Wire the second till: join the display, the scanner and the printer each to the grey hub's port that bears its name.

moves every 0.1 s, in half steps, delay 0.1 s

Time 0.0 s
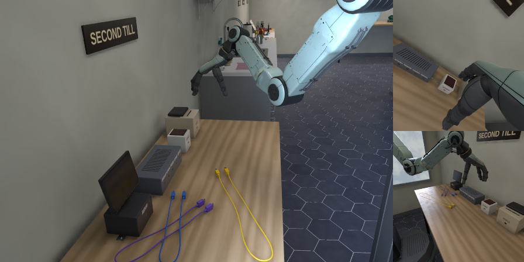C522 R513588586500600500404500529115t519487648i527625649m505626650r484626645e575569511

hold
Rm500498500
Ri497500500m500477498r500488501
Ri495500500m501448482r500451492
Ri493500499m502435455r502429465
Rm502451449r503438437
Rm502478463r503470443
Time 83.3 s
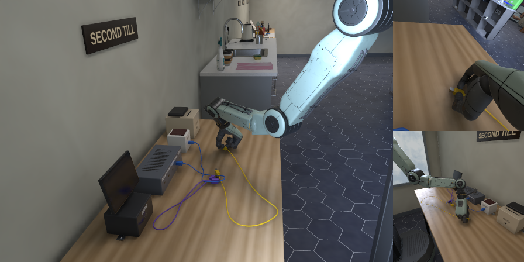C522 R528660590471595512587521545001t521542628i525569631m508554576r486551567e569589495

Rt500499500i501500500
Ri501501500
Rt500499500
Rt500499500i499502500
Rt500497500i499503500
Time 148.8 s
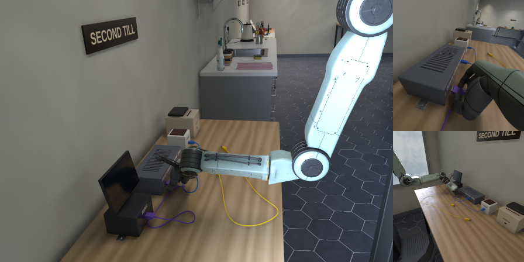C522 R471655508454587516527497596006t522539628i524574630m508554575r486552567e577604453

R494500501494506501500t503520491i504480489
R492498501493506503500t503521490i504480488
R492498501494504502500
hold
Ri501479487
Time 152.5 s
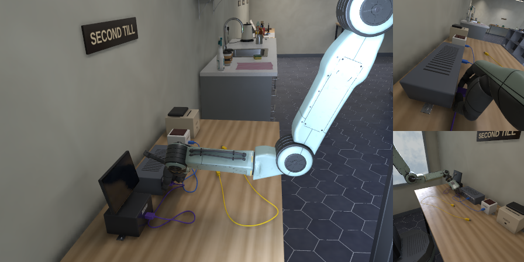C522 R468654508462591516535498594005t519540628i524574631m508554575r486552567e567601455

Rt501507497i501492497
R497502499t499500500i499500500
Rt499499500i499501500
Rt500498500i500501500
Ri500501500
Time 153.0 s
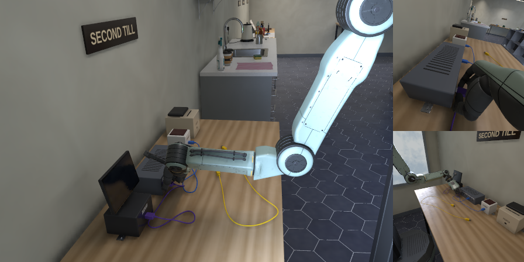C522 R468654508462591516535498594007t519539628i524576631m508554575r486552567e567601454

Rt500496501i499502500
Rt500497500i499503499
hold
Rt501499500m500499503r500499502
R503500501t502499500m500498508r500499506
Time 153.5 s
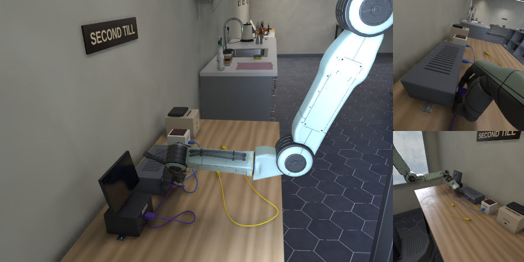C522 R468655508462591516535498594012t519536628i523579631m508554575r486552567e567601454

R511502500501496502500i500499500m500498509
R519502498500492504500t502499500m500499509r501499506
R523500497500492504500m500500506r501499506
R524500496500490504500m500501504
R523502497501490506500m500501503r500498505
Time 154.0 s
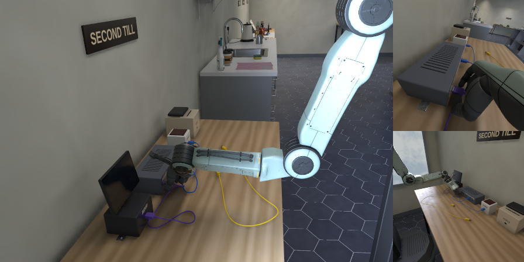C522 R472655507459590514530499596012t522535628i523579631m508552587r487550576e576603454

R521502498501492506500
R515500500500494504500
R511500500
hold
hold
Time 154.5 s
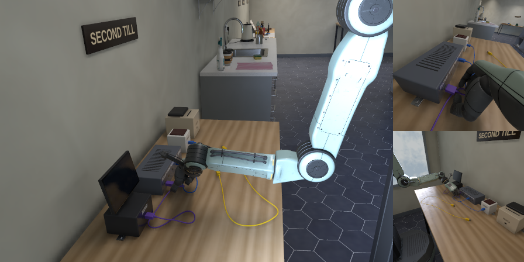C522 R476655507454588511524500597012t522535628i523579631m508553590r487548580e583605453

hold
R502502499t500503500i500496500
R504502498t501504500i501495500
R502500499i501495500
R498496501t500503500i501495500
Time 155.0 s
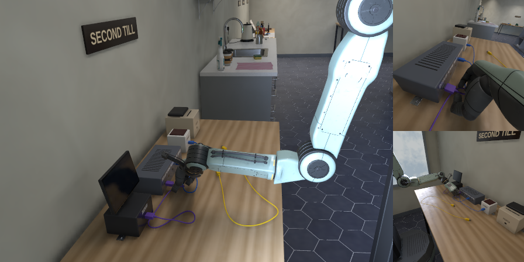C522 R476655507455588511524500597007t522538628i524574631m508553590r487548580e583605453

R493494503i501495500
R490496502i500495500
R488496503t500502500i500495500
R486496504t501503501i499500500
R486496504i500501500
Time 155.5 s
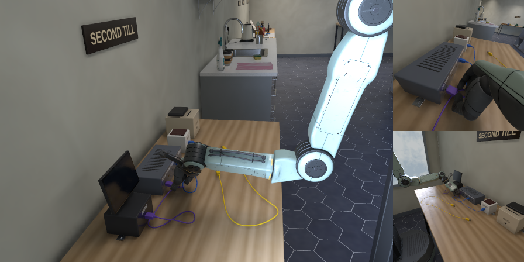C522 R474654507455589511524500597002t519540628i524568631m508553590r487548580e581604453

R486496502t504504498i501495497m500500499
Rt505514493i503484492m500500497r500500497
R488498503t507523487i505477485m500499496r500500496
Rt508527484i506475483m500500496
Rt509528484i506475482m500500496r500500496
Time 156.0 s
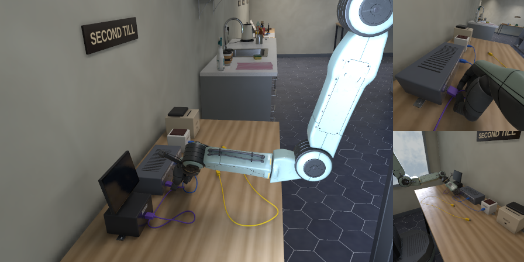C522 R474654507455589511524500597001t517540628i525568631m508552586r487548576e580604453

Ri506474482m500500496
R487498506m500500496r500500497
R487500510m500500496r500501497
R486500508
R486498504m500500496r500501497
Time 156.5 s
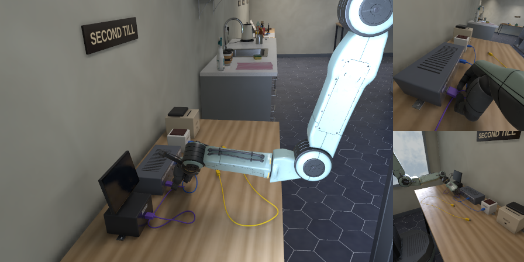C522 R474654509455589511524500597000t516541629i525567631m508553580r487549571e580604453

hold
Rm500501497r500501497
hold
R484494503
R479492502r500502499
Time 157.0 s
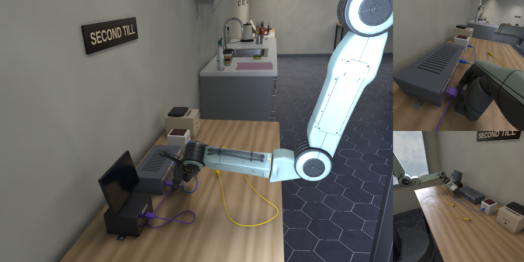C522 R474654509455589511524500597000t516541629i525567631m508554576r487550568e580604454

R477490503
R475490502501498502500
hold
hold
Rt511529482i506473480
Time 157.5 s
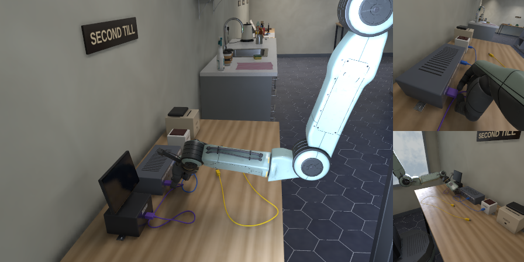C522 R473653509455589511524500597000t515541629i525567631m508554576r487552567e579604454

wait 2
R487500499
R489500500
R493502499
R497504499
Rt509522487i504480486m500500503r500498503
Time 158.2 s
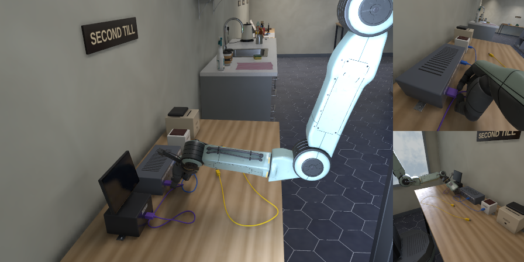C522 R473653509455588511524500597000t516541629i525567631m508554576r487552567e580604454

Rt507509495i501495495m500498508r500497508
Rt506498499i499507499m500500509r500499508
Rt507497499i499509499m500500507r500497508
Rt507496500i498509500m499500507r500499506
Rt507497501i499504500
